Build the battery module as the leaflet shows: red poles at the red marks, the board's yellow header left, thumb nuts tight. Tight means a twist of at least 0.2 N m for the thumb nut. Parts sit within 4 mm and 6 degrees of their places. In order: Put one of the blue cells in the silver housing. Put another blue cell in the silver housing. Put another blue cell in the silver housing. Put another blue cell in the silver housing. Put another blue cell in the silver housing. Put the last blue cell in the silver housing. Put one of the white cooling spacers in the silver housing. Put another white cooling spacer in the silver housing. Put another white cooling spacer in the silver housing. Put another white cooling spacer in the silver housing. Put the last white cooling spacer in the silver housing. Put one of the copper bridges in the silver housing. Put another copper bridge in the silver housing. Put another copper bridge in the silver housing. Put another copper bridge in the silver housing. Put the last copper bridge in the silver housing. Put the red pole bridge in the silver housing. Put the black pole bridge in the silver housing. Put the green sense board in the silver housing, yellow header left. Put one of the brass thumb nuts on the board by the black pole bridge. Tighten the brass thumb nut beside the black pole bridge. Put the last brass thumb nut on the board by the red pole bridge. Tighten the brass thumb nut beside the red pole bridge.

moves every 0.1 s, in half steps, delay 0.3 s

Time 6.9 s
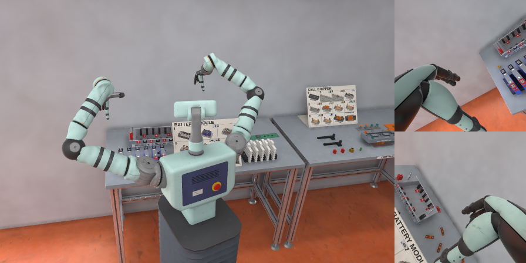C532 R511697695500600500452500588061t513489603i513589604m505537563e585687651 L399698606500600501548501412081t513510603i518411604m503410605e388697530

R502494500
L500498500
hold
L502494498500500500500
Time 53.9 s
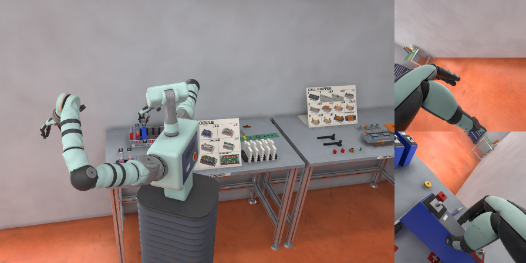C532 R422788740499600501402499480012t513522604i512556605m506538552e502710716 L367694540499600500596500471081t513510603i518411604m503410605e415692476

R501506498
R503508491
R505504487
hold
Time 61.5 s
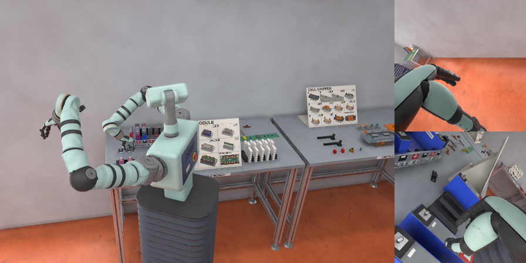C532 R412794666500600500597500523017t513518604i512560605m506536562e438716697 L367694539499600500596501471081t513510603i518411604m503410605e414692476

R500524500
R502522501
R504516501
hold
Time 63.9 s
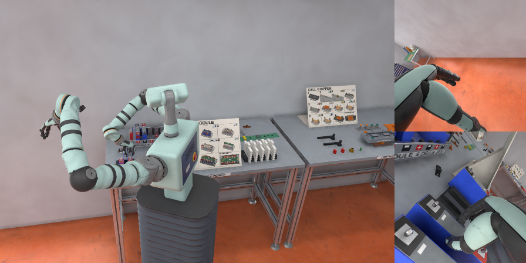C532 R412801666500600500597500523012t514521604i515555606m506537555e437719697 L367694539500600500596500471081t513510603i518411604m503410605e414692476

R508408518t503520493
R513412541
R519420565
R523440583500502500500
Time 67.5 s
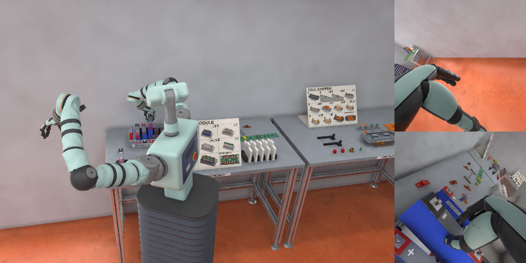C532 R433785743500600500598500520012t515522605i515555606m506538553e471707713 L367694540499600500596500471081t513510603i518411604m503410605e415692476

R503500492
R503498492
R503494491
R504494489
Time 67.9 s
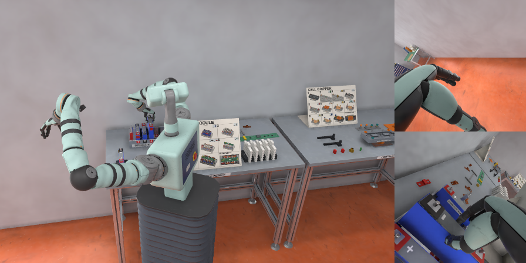C532 R433788742501600500597499522012t514522604i515555606m506538553e470708714 L367694540499600500596500471081t513510603i518411604m503410605e415692476

R503500491
R502506494
R502506501
R500504504
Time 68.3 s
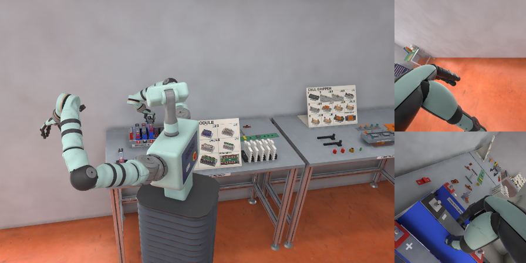C532 R433789740501600500597499522012t514522604i515555606m506538553e470709714 L367694540499600500596500471081t513510603i518411604m503410605e415692476

R500500504
R500498504
hold
hold
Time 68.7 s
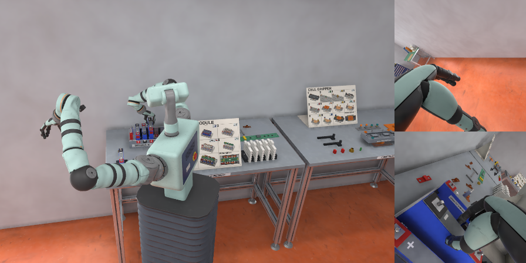C532 R433791740501600500598499522012t513522604i514556606m506538553e469710714 L367694539499600500596501471081t513510603i518411604m503410605e415692476

R500484504
R500472504t504520493
R502464501
R503462497
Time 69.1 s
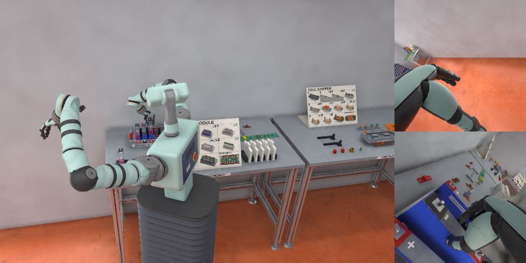C532 R433791741501600500598499522012t513522604i514555606m506538553e469710714 L367694539500600500596500471081t513510603i518411604m503410605e415692476

R504472495
hold
hold
hold
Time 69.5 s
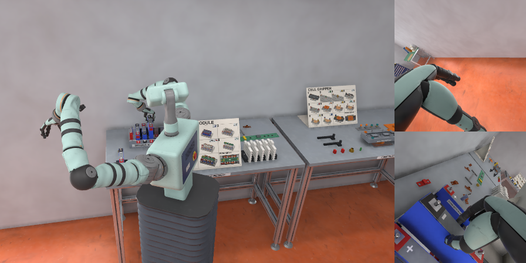C532 R433786742501600500598499522012t515522604i515555606m506538553e471707714 L367694540499600500596500471081t513510603i518411604m503410605e415692476

hold
R501490496
R501492498
R502496501
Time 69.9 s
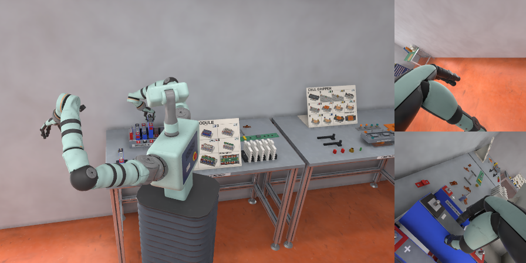C532 R433785742501600500598499522012t515522604i515555606m506538553e471707713 L367694540499600500596500471081t513510603i518411604m503410605e415692476

R502500501501500498500
R500502500
R501502496
R503500492
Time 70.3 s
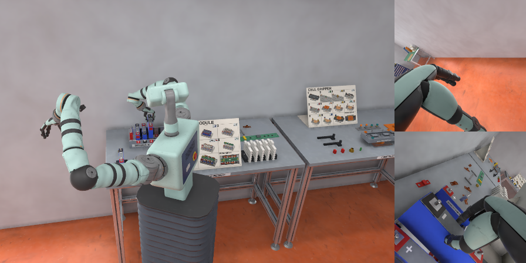C532 R433786742501600500597499522012t515522604i515555606m506538553e470708713 L367694540499600500596501471081t513510603i518411604m503410605e415692476

R503496491
R505494487
R504496489
R503498492
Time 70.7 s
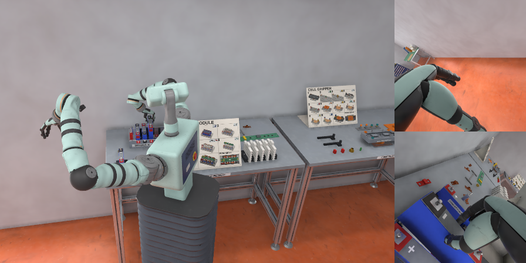C532 R433789742502600500597498522012t515522604i515555606m506538553e470709713 L367694540500600500596500471081t513510603i518411604m503410605e415692476

R501502498
R499504504
R500500504
hold
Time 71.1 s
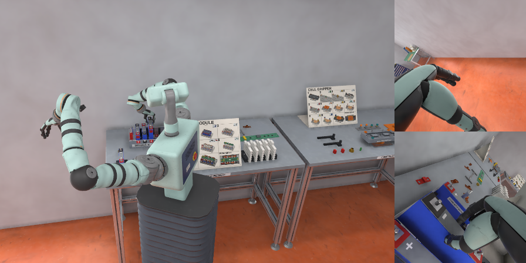C532 R433790741502600500597498522012t515522604i515555606m506538553e469710714 L367694540499600500596501471081t513510603i518411604m503410605e415692476

R501492496
hold
hold
R502496501
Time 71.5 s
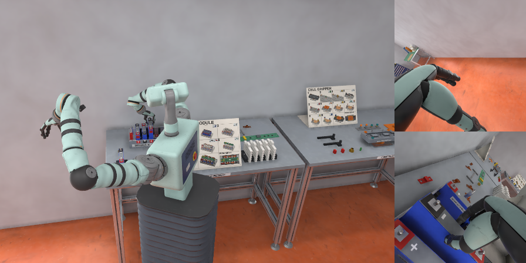C532 R433792742502600500597498522012t515522604i515555606m506538553e469711714 L367694540499600500596500471081t513510603i518411604m503410605e415692476

R501504503
R500512500
R501516498
R503514497
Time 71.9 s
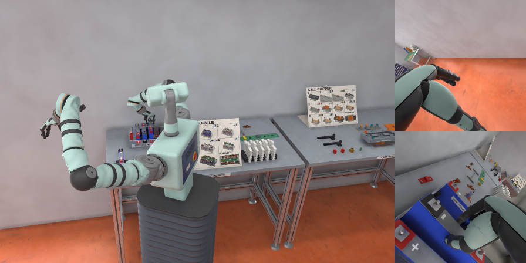C532 R433793742502600500598498522012t515522604i515555606m506538553e468712714 L367694540499600500596500471081t513510603i518411604m503410605e415692476

R503510497
R501508496
R501506496
R501504496
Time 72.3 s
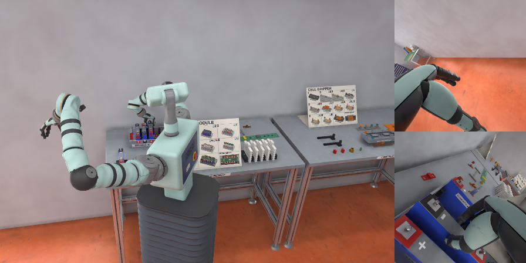C532 R433799742502600500597498522012t515522604i515555606m506538553e466715714 L367694540499600500596500471081t513510603i518411604m503410605e415692476

R501500496
hold
hold
R503496497t500515496i501484495
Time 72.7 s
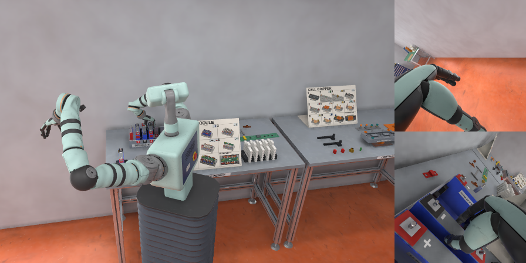C532 R433802742502600500597498522012t515522604i515555606m506538553e466716714 L367694540499600500596500471081t513510603i518411604m503410605e415692476

Rt500505499i500495499
R501494496t500499500i500501500
R501490496t500499500i500501500
R503470497t500499500i500502500
R501452492t500498500i500502500
R488448464i500503500m500500501
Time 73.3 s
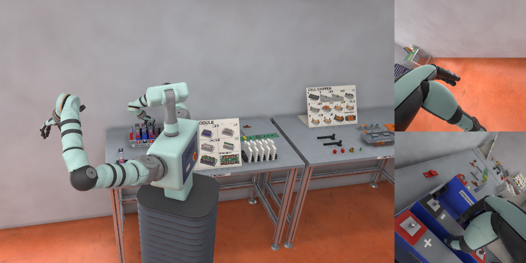C532 R433801742502600500597498522015t516520605i515557606m506538553e466716714 L367694540499600500596500471081t513510603i518411604m503410605e415692476

R476454433t498499500i499502500m500499505
R467470411m500500505
R461482398t498500500m500500505
R460490396m500500505
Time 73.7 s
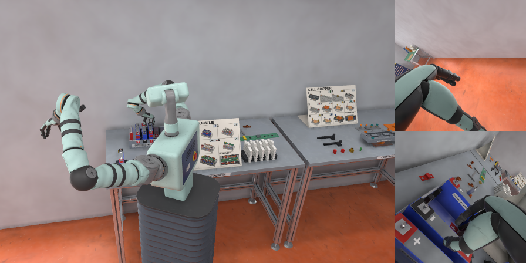C532 R431792737501600501597499522018t515518605i515559606m506537553e467710713 L368694540499600500596501471081t513510603i518411604m503410605e415692476

R460494396497500501500t499500500i499500500
R460494396m500500503
R462494394
R460496394i500500499
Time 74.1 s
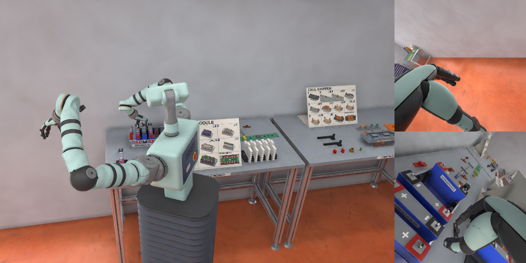C532 R422789715501600501597498522018t513518605i514560606m506537560e460709710 L367694539500600500596500471081t513510603i518411604m503410605e415692476

R460496394
R460496396499500502500
R461498398
R466500407
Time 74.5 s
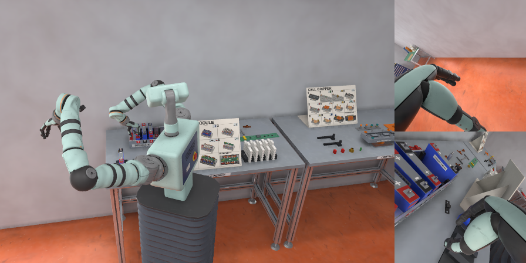C532 R412788692501600501597499523018t513518605i513560605m506537562e447710703 L367694539499600500596501471081t513510603i518411604m503410605e415692476

R471502417
R477506436497500501500
R484512451
R493520474
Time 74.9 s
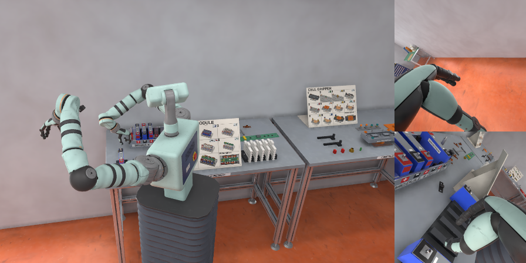C532 R403788671501600501597499523018t513518605i513560605m506537562e435714694 L367694539500600500596500471081t513510603i518411604m503410605e415692476

R498524493
R502516501
hold
hold
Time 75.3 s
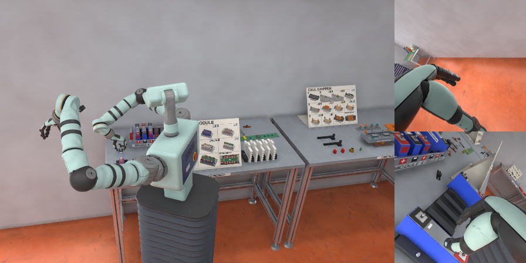C532 R399792662500600500597499523018t513518605i513560605m506537562e431718690 L367694539499600500596501471081t513510603i518411604m503410605e415692476

hold
hold
hold
R503500503
hold
